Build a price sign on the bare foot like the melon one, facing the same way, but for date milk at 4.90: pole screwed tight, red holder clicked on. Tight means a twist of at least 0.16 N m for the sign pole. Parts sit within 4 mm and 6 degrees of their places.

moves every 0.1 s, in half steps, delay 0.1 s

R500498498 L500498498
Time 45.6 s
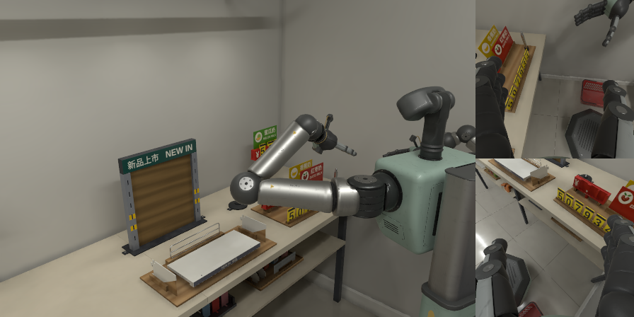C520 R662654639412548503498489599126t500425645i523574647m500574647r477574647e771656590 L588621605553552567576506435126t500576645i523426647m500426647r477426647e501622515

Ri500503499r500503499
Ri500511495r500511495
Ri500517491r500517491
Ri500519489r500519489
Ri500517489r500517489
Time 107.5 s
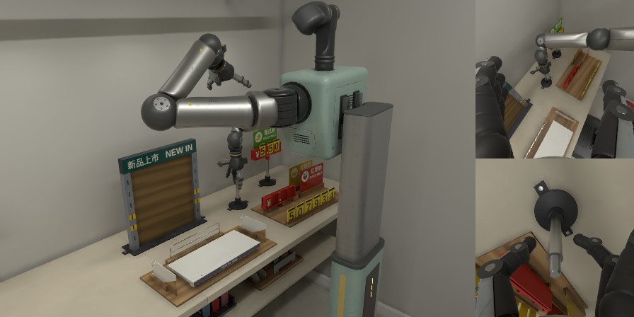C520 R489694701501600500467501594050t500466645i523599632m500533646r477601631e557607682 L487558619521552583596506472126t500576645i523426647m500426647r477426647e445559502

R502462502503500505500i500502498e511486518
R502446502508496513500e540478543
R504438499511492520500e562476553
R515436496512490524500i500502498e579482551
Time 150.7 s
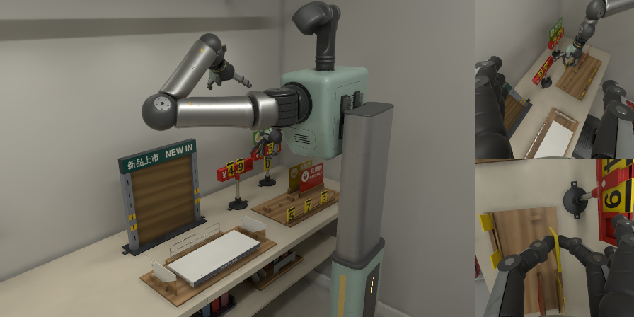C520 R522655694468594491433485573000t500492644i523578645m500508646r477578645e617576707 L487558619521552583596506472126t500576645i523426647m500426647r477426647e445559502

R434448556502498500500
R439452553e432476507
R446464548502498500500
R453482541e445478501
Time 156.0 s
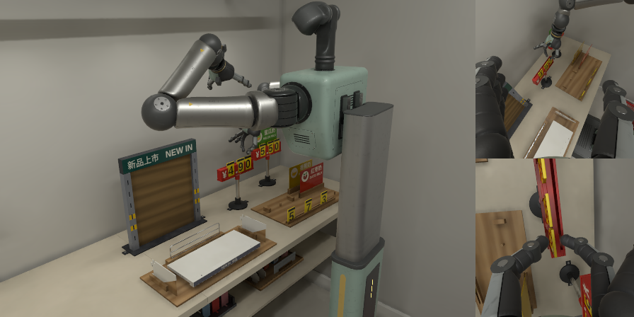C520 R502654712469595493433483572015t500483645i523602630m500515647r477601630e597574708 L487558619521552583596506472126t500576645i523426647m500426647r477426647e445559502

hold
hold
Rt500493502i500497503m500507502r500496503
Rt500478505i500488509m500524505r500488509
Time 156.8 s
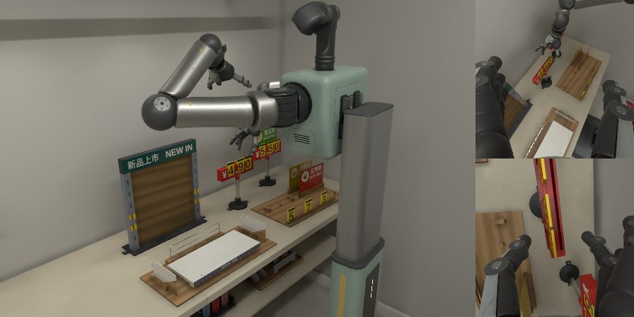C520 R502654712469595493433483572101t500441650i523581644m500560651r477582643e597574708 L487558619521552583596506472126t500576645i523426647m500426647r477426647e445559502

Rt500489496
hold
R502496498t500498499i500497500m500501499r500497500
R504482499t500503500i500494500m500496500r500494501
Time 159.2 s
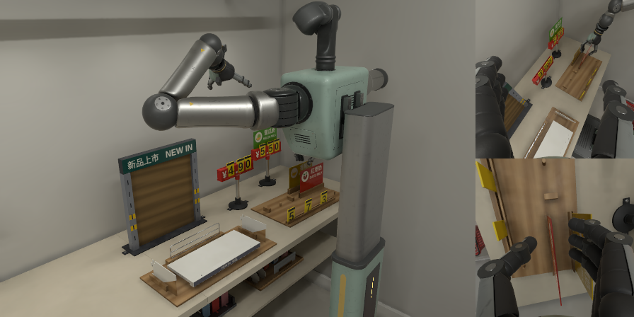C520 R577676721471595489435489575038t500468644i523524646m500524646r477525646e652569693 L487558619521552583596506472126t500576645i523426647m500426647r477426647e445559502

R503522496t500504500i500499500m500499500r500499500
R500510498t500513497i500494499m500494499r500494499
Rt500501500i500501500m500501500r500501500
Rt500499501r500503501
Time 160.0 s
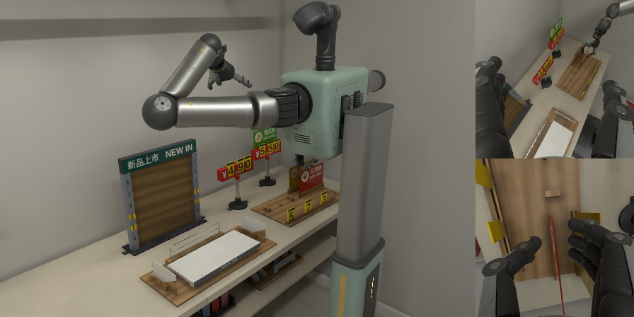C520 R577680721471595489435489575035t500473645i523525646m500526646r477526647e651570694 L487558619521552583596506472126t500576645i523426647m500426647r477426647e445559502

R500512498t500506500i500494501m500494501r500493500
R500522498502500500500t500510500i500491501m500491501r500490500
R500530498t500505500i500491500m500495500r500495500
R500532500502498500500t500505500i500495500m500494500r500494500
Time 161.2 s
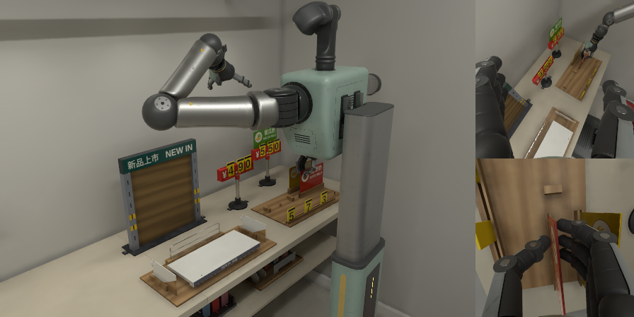C520 R577691722471595490435488575004t500488645i523509647m500509647r477508647e647574696 L487558619521552583596507472126t500576645i523426647m500426647r477426647e445559502

Ri500495500m500495500r500495500
Rt500503500i500496500m500496500
R498498498t500510495i500494497m500494497r500494497
Rt500520488i500490494m500489494r500489494
Rt500527483i500486492m500486492r500486492
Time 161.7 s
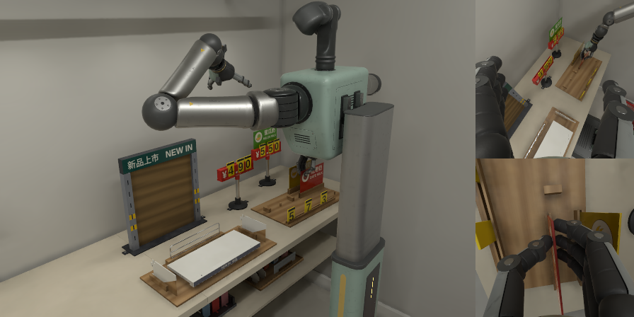C520 R576691722471595490435488575000t500490645i523506647m500506647r477506647e647575696 L487558619521552583596506472126t500576645i523426647m500426647r477426647e445559502

hold
Rm500486493r500486493
R501496496t500525485
R501484496
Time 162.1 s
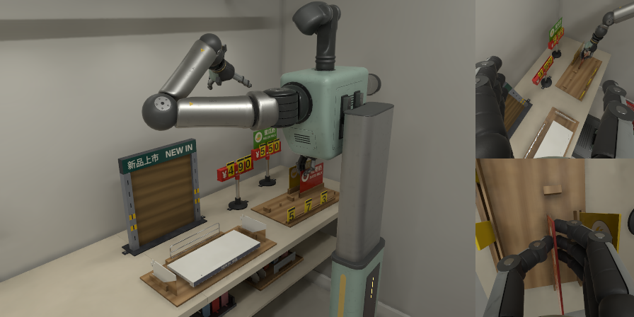C520 R576691722471595490435488575000t500491644i523506646m500506646r477506646e647574696 L487558619521552583596506472126t500576645i523426647m500426647r477426647e445559502

R500470498
R500450498
R498434498
R490416496
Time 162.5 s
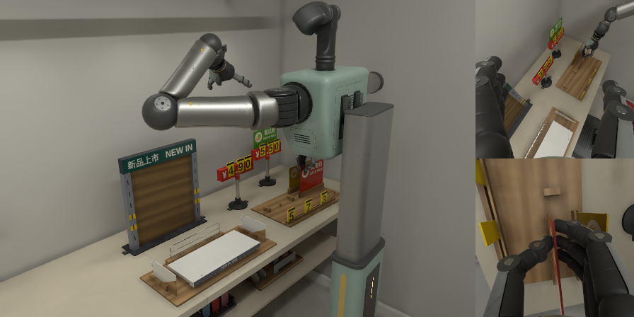C520 R576679722471595490435488575000t500491644i523506646m500506646r477506646e650571694 L487558619521552583596506472126t500576645i523426647m500426647r477426647e445559502

R479406491
R462404486
R442412480
R423426475500498502500
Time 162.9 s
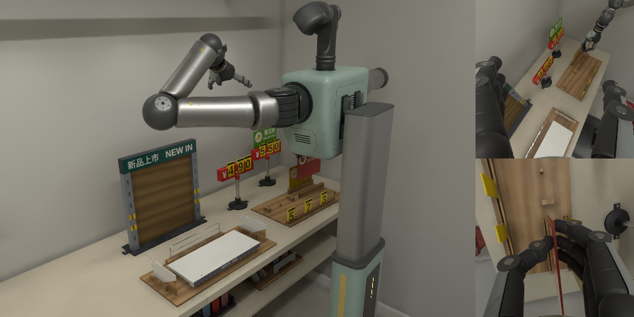C520 R569662719471595491435487575000t500491644i523506646m500506646r477506646e652567693 L487558619521552583596507472126t500576645i523426647m500426647r477426647e445559502

R411440473e454504531
R408448471e442504535
R406450470500498500500e434504534
R408454469e425506534
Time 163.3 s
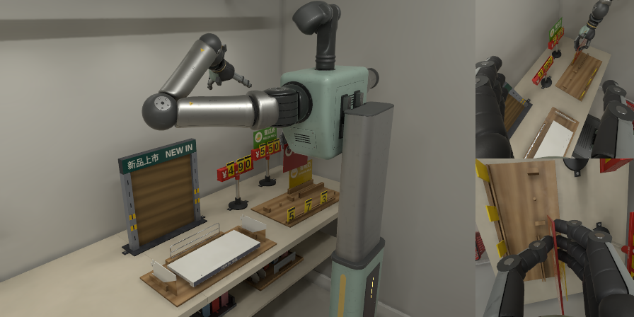C520 R547649713471595491434487574000t500491644i523506646m500506646r477506646e641568700 L487558619521552583596506472126t500576645i523426647m500426647r477426647e445559502

R406452468e420498533
R406452468500498500500e414496530
R404450468
R406452470
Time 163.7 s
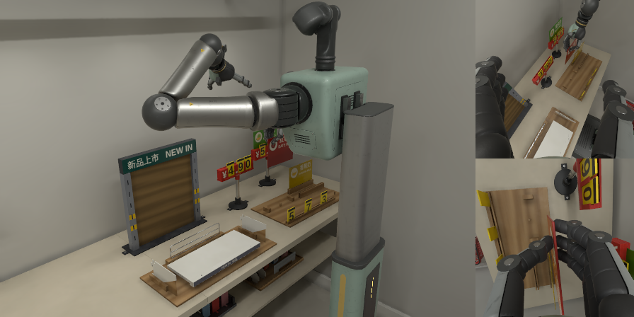C520 R529640708471595491433487573000t500491644i523506646m500506646r477506646e623568706 L487558619521552583596506472126t500576645i523426647m500426647r477426647e445559502

R406452470502498502500e410468516
R406452468e409448509
R410450471e408446503
R408452471e403452496
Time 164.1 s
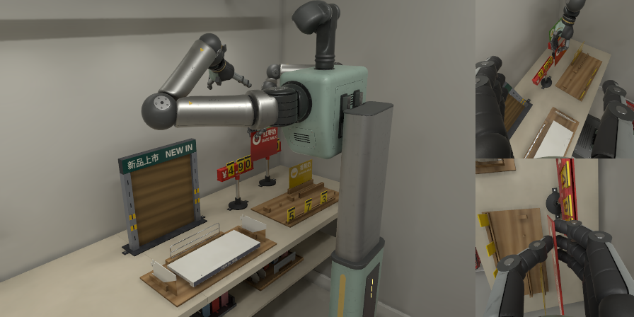C520 R506628701471595491432486572000t500491644i523506646m500506646r477506646e604559708 L487558619521552583596506472126t500576645i523426647m500426647r477426647e445559501

R408452471502498500500e401450488
R408452471e404454482
R410452471
R415468472500498502500
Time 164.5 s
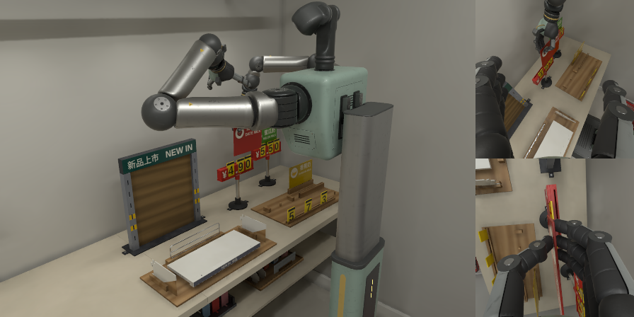C520 R489620696471595491432486572000t500491644i523506646m500506646r477506646e584549705 L486558619521552583596506472126t500576645i523426647m500426647r477426647e445559502

R423488475
R444516483
R465540488502500500500
R485548493
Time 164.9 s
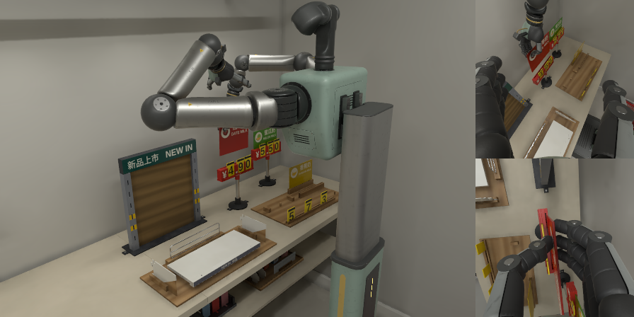C520 R474624691471595491431485571000t500491644i523506646m500506646r477506646e570551701 L486558619521552583596506472126t500576645i523426647m500426647r477426647e445559502

R498544498
R506532501
R506520501
R504508499
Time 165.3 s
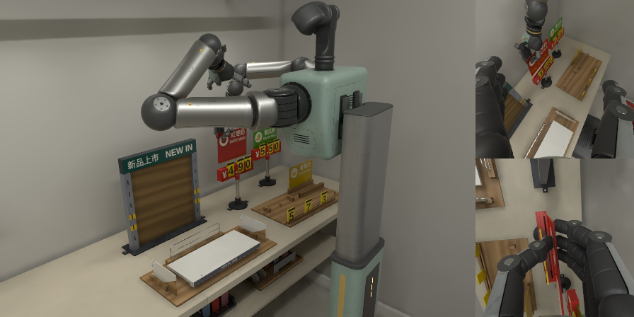C520 R474630692471595491431485571000t500491644i523506646m500506646r477506646e570555701 L487558619521552583596506472126t500576645i523426647m500426647r477426647e445559502

hold
R502500498
hold
hold
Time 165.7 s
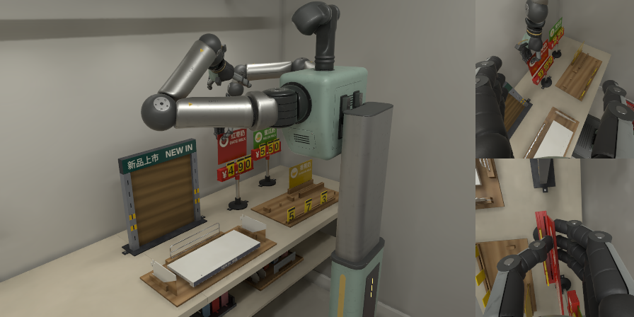C520 R474631691470595491431485571000t500491644i523506646m500506646r477506646e570555701 L486558619521552583596506472126t500576645i523426647m500426647r477426647e445559502

hold
hold
R506498499
hold
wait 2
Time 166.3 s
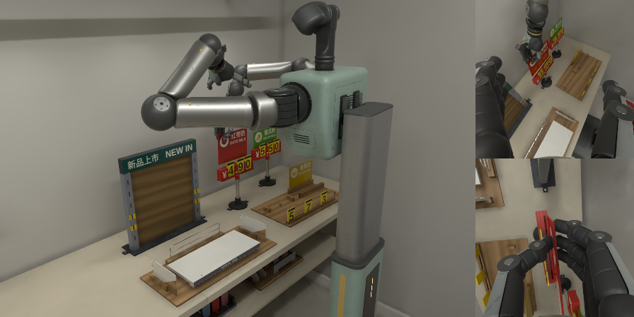C520 R475631691470595491431485571000t500491644i523506646m500506646r477506646e570555702 L487558619521552583596506472126t500576645i523426647m500426647r477426647e445559502

R504500499
R507502497500500498500
R509504495501500496500
R507502495
R505500497500500498500
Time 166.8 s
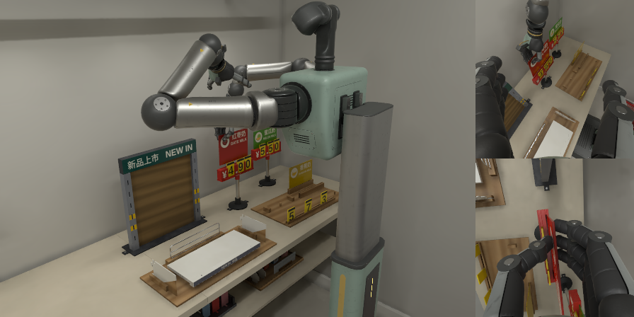C520 R476632691472596492431486571000t500491644i523506646m500506646r477506646e569555701 L487558619521552583596506472126t500576645i523426647m500426647r477426647e445559502

R502502498e492498497
R502506498e492500497
R502508498e492500497
R504510499
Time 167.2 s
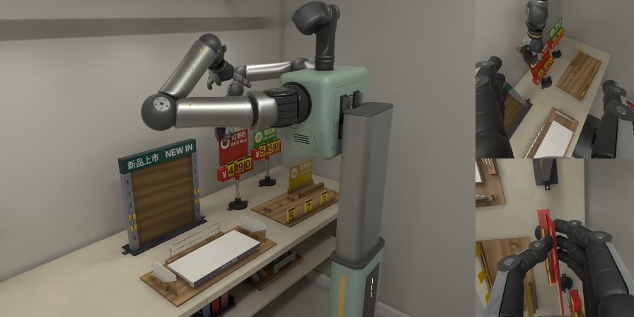C520 R475634691473596492431487571000t500491644i523506646m500506646r477506646e569555701 L487558619521552583596506472126t500576645i523426647m500426647r477426647e445559502

R504510501
R504510501
R502510500
R502510498
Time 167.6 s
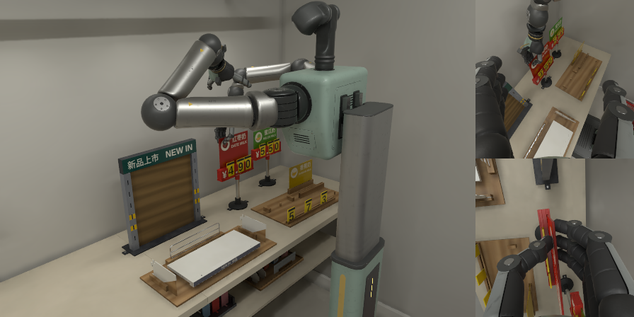C520 R475636691473596491431487571000t500491644i523506646m500506646r477506646e569556701 L487558619521552583596506472126t500576645i523426647m500426647r477426647e445559502

R504510499
R504506499
hold
hold
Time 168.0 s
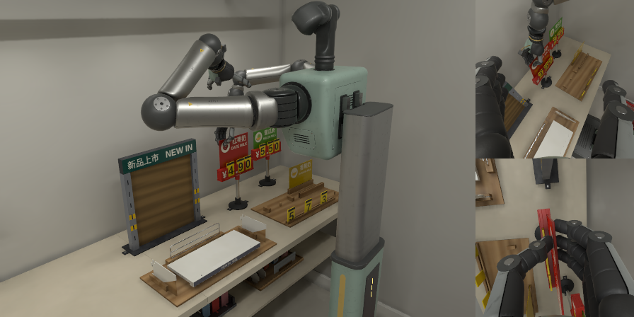C520 R476638691473596491431487571000t500491644i523506646m500506646r477506646e569557701 L487558619521552583596506472126t500576645i523426647m500426647r477426647e445559502

R502510498
R502522498502500498500
R502528498
R502526498
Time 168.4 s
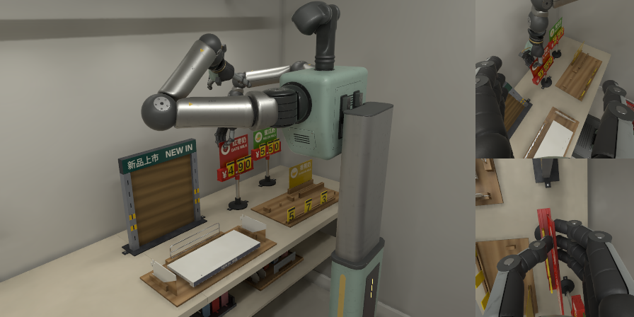C520 R475642691473596492431487571000t500491644i523506646m500506646r477506646e568559701 L487558619521552583596506472126t500576645i523426647m500426647r477426647e445559502

R504524499
R504522499t500519490i500490496m500489495r500489495
R504516499t500507497i500496499m500496499r500496499
R504512499t500499500i500501500m500501500r500501500
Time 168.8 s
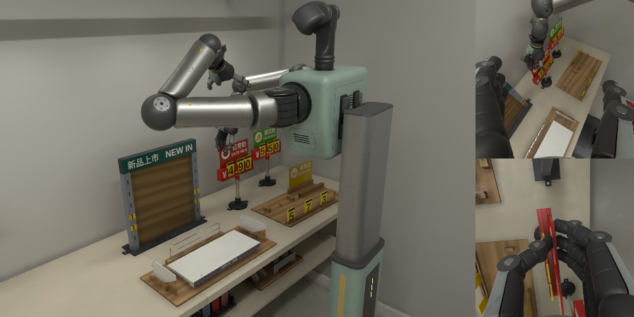C520 R476647690473596492431487571000t500491644i523506646m500506646r477506646e568562701 L487558619521552583596506472126t500576645i523426647m500426647r477426647e445559502

hold
Rt500500499m500501499r500501499
Rt500500499i500501499
Rt500498500i500503500m500503500r500503500
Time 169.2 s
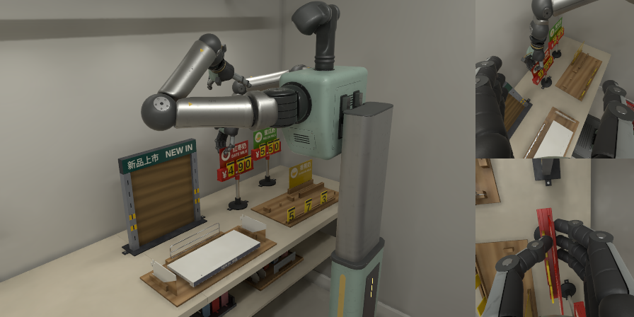C520 R476648690473596492431487571001t500489644i523508646m500508646r477508646e568563701 L487558619521552583596506472126t500576645i523426647m500426647r477426647e445559502

Rt500499500
R502488500t500496500i500505500m500505500r500505500
R502474498t500498500i500502500m500502500r500502500
R502454498t500495500i500504500m500504500r500504500
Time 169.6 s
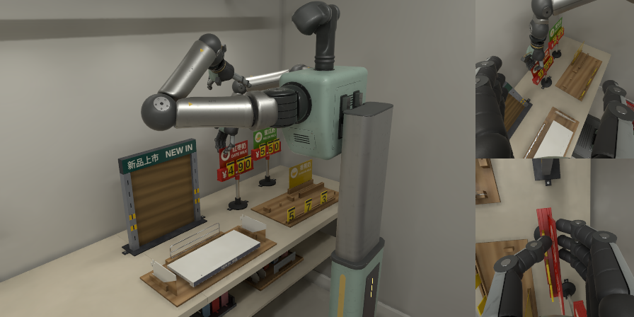C520 R476645691473596492431486571008t500486644i523512646m500512646r477512646e568562701 L487558619521552583596506472126t500576645i523426647m500426647r477426647e445559502

R505440497t500493500i500507500m500507500r500507500e500466498
R526442488495500503500t500490500i500510500m500510500r500510500
R555456477493500505500t500488500i500512500m500512500r500512500
R576476470493500505500t500487500i500512500m500512500r500512500
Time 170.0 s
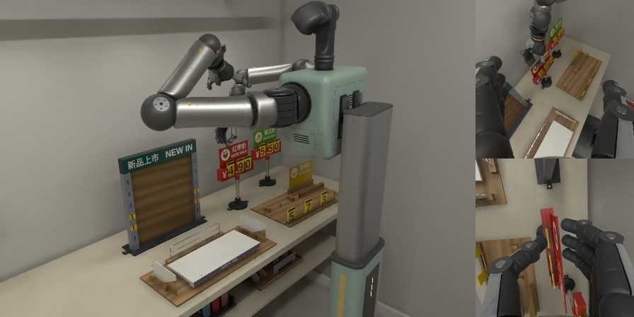C520 R481634688472595490431487571025t500478645i523520646m500520646r477520646e575557704 L486558619521552583596506472126t500576645i523426647m500426647r477426647e445559501

R585492465493500507500t500487500i500512500m500512500r500512500
R587506464493500507500t500487500i500512500m500512500r500512500e584514518
R585508463493500505500t500487500i500512500m500512500r500512500e583512514
R577508464493500505500t500487500i500512500m500512500r500512500e578512509
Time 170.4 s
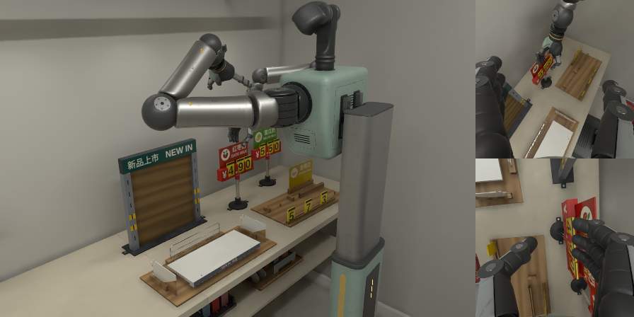C520 R499634680467593486432486572053t500464645i523534646m500534646r477534646e594559708 L487558619521552583596506472126t500576645i523426647m500426647r477426647e445559502

R570506467493500505500t500491500m500509500
R561506472495500503500t500495500
R550504478495500503500
R539502482
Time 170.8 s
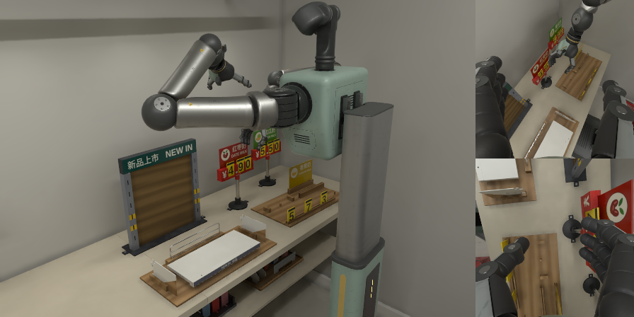C520 R512636674464592483432487572069t500456645i523542646m500542646r477542646e609562708 L487558619521552583596506472126t500576645i523426647m500426647r477426647e445559502

R529502486
R515500492
R507500495
hold
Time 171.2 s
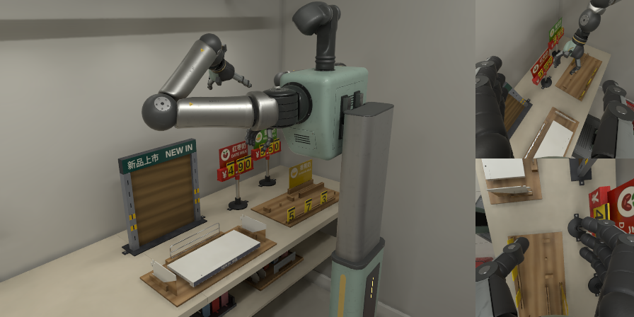C520 R516636673464591482432487572069t500456645i523542646m500543646r477542646e612562708 L487558619521552583596506472126t500576645i523426647m500426647r477426647e445559502

R502498498
hold
hold
hold
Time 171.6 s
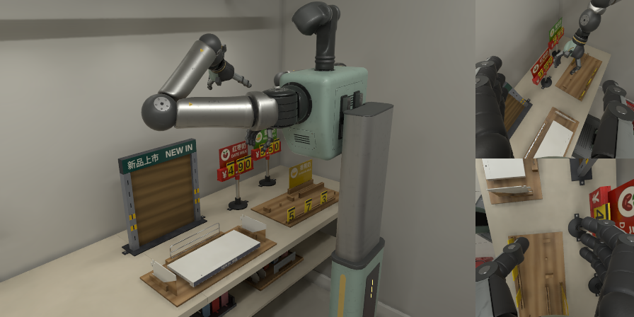C520 R516636673464591482432487572069t500456645i523542646m500543646r477542646e613562708 L487558619521552583596506472126t500576645i523426647m500426647r477426647e445559502

hold
hold
hold
hold
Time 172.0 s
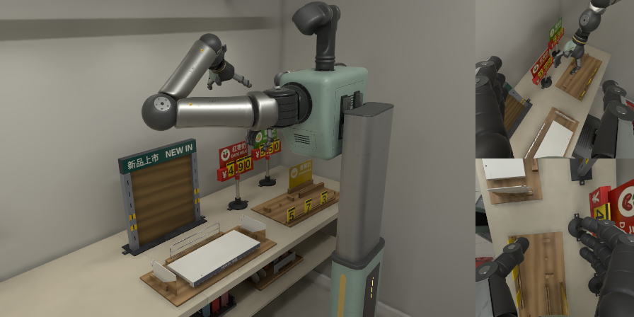C520 R516636673464591482432487572069t500456645i523542646m500543646r477542646e612562708 L487558619521552583596506472126t500576645i523426647m500426647r477426647e445559502

done
